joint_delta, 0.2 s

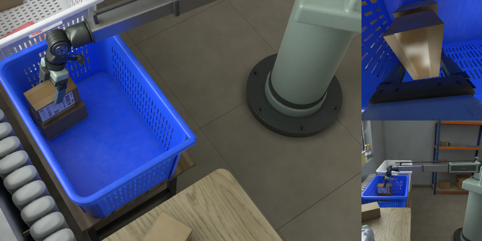R joints -35 85 257 255 5 -67 -16, 922 634 711, 21 25 -94, -76 65 0, 86. Camera 351 1481 2202, 7 -48 -87, -98 -20 3

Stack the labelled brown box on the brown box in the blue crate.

R500499500500498502506497
